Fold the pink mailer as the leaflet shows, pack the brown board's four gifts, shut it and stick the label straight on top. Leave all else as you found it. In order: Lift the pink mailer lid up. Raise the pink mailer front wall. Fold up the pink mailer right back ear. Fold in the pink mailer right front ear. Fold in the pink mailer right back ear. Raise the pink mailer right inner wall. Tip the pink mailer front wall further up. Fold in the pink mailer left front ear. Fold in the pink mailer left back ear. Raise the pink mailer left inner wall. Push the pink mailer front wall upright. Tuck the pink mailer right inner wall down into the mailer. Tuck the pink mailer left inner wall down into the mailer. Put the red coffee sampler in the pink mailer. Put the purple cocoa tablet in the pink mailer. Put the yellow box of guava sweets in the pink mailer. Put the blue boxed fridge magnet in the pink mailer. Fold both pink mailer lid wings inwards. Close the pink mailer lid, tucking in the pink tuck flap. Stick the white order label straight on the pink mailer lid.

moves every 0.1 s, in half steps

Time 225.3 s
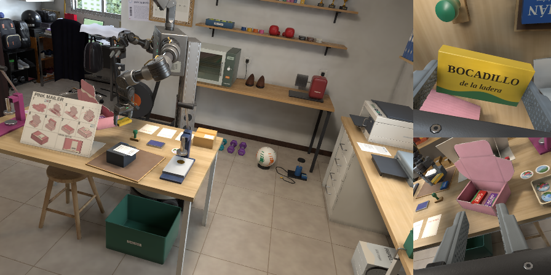C525 R336643856490535407403519517034e394634955 L393702694488598517438506422095e447605652

L438502609494514501500
L431502604494514501500
L422500599492516499500e348512556
L415500592490514499500
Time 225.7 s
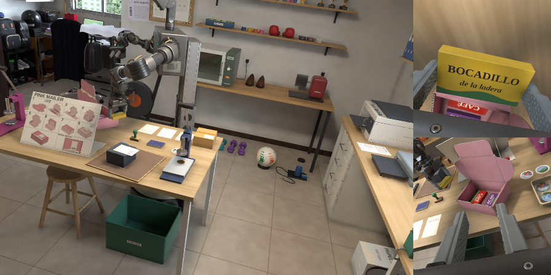C525 R336643856490535407403519518034e394634955 L379703715490599514430503429095e418610660

L411498590492512499500
L411500590496508499500
L414504586
L418526583
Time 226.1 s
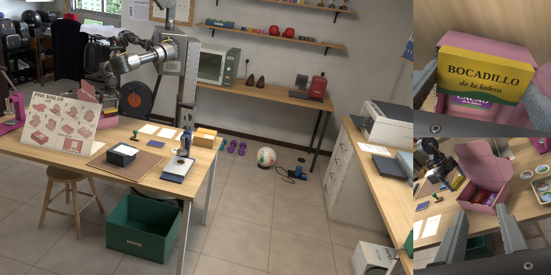C525 R335643856490535407403519518034e394634955 L360703734492599510426501433095e392612677

L429542574e430528582
L458534548
L484512516
hold
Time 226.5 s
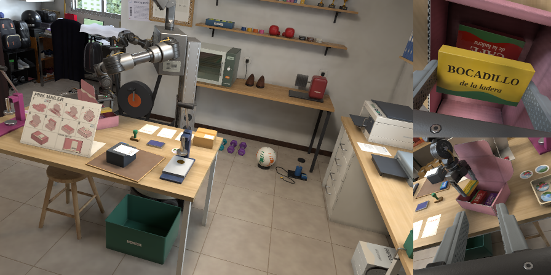C525 R335643857490535407403519517034e394633955 L350710745491599510426501433095e383616688

hold
hold
hold
L500530500498500500500
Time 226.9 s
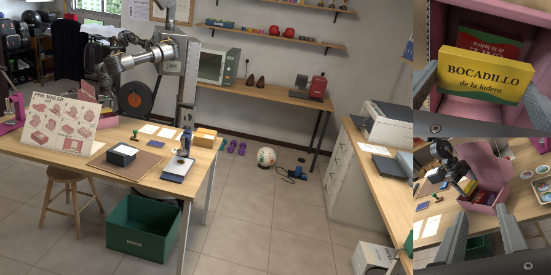C525 R335643856490535407403519517034e394634955 L350710744491599511426500433095e383616688

L500558500
L502574500
L500568498
L502556498
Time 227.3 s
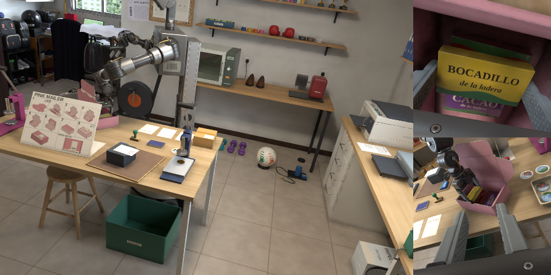C525 R335643856490535407403519518034e394634955 L350723744491599510426500433095e384625691

L500536498500498502510
L500518500500500502509
L502506500500500500500
hold
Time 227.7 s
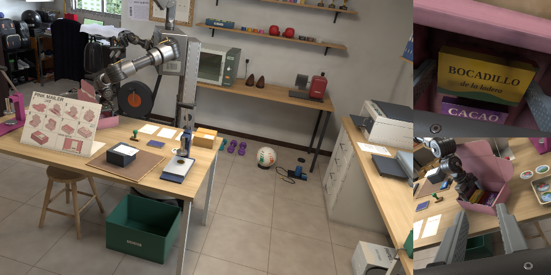C525 R335643856490535407403519517034e394634955 L351728744491599510426500433105e385629691

hold
hold
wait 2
L500450500e493466491
L500402500500502500500e489432479
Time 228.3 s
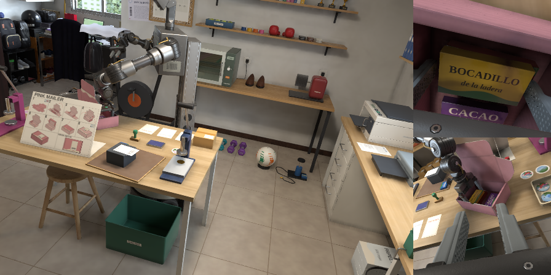C525 R335643856490535407403519517034e394634955 L351725744491599510426500433104e384626691

L503382496501518504500
L513394488499538506500
L532422468497556508500
L552454447495568511495
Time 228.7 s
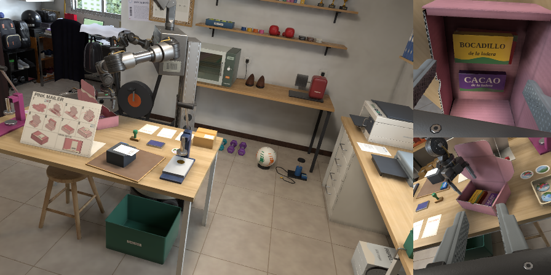C525 R335643857490535407403519517034e394634955 L353704741489599511413496452104e386612683

L568482433494576515500
L571498428494576515495e587488424
L573504428492576515495e594492429
L571504428490574515500e598490435
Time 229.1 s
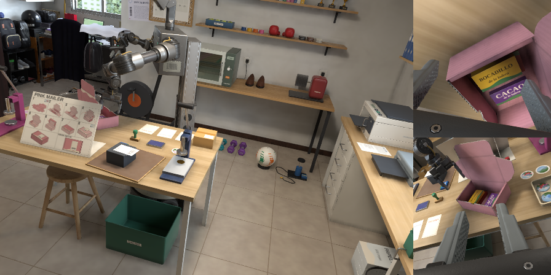C525 R336643856490535407403519517034e394634955 L366702729486598514401486497099e404608667

L572506430488574516500
L569504428488574514500
L566504421486576514500
L558504416484576514500
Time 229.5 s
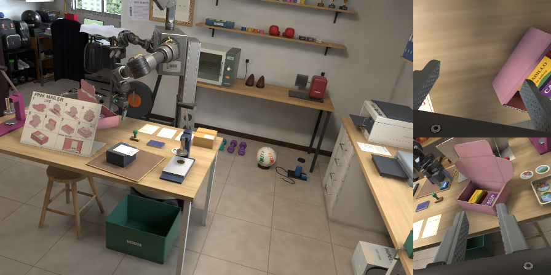C525 R335643856490535407403519517034e394634955 L382702712482597514420477555096e426607657

L549504413483574512500
L541500410481574511500
L534500407481576511500
L530500405481576509500
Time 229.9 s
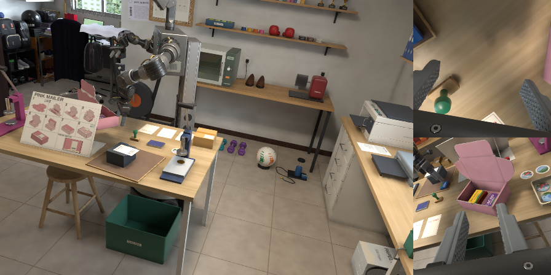C525 R336643856490535407403519517034e394634955 L391703693481597512462482591096e447605652

L530504405481574507500
L532510405479574507500
L530520409478574505500
L529528415480572503500
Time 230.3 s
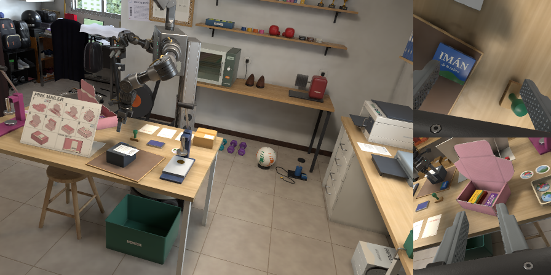C525 R336643856490535407403519517034e394634955 L398705674482598508514495599096e459603652

L517520447488546502500
hold
L500500498498502500500
hold
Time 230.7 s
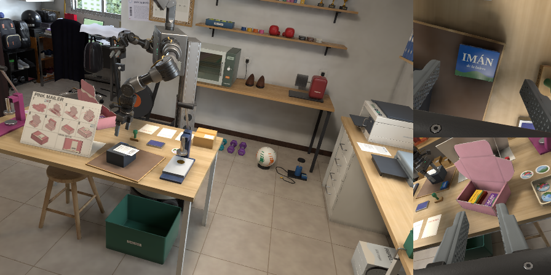C525 R336643856490535407403519517034e394634955 L400708667483598506534500594096e461603652

L502504500
L511536494e490504499
L521572487e478516501
L513592488e460526501
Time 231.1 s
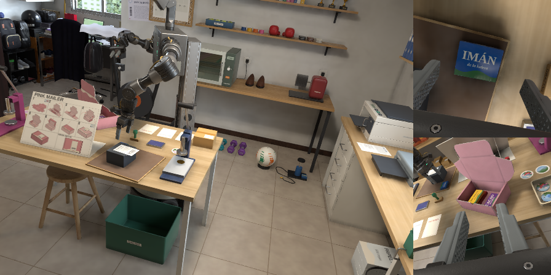C525 R336643856490535407403519517034e394633955 L402715666483598506534500594096e459605652

L501592496500498500497e452538504
L492568501
L496542503
L498518502
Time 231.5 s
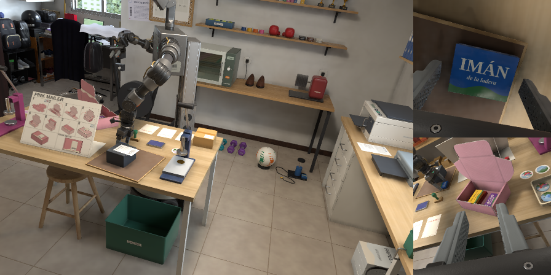C525 R335643856490535407403519517034e394633955 L401730665483598506533500594093e450611653

hold
hold
L500500500498500500495
hold
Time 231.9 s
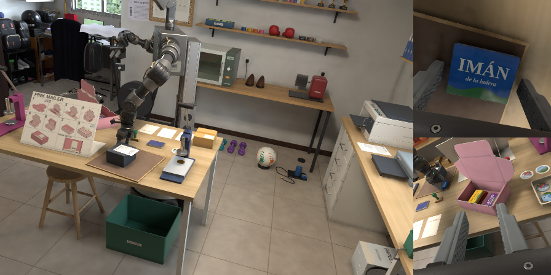C525 R336643856490535407403519517034e394634955 L401730665483598506533501594088e450612653

L500500500500500500495
hold
L500500500500500500495
hold
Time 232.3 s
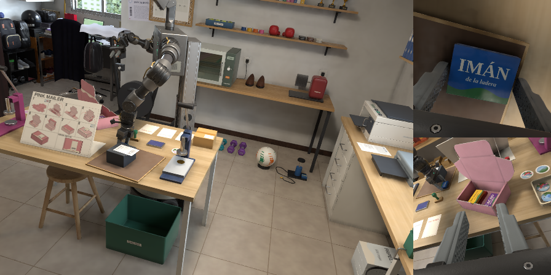C525 R336643856490535407403519517034e394634955 L401731665483598505533501594078e450612653

L500500500500500500495
hold
L500498500500500500495
hold
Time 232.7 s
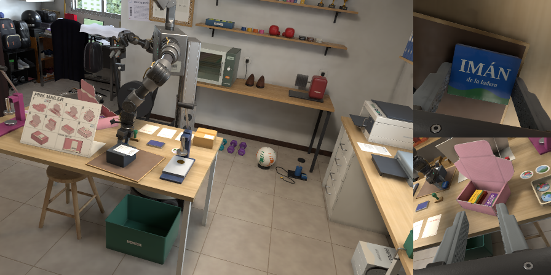C525 R336643856490535407403519517034e394634955 L401730665483598506533501594070e450612653

L500500500500500500495
hold
L500500500500500500495
L500500500500500500504
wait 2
L500480502
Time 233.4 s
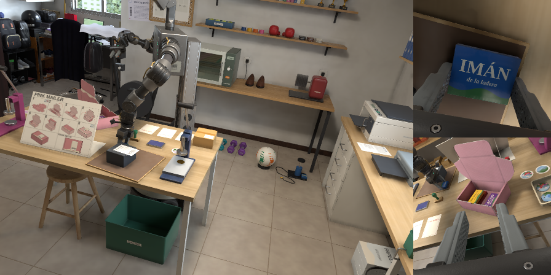C525 R336643856490535407403519517034e394634955 L401730665483598506533501594068e450612653

L500456502
L500420500
L500394502502498500500
L496382515504490503500
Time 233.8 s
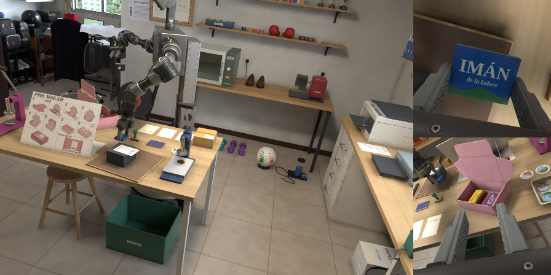C525 R336643856490535407403519517034e394634955 L401713666482598506532500595068e458605652

L488390534509480507500
L477432568513472506500
L464474597515466506500
L457498615515464506500e443508495
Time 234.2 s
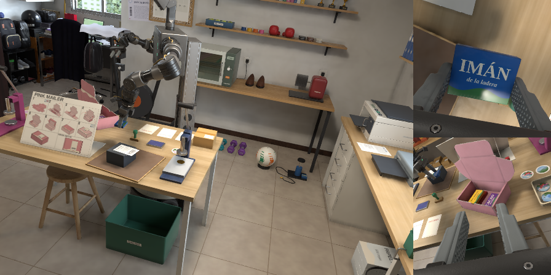C525 R336643856490535407403519517034e394634955 L396701681475596509511493599068e463602652

L457506617513462506500e423514500
L457508617511462505500e402520505
L457508617510464501500e380524512
L446506612508464499500e352524527
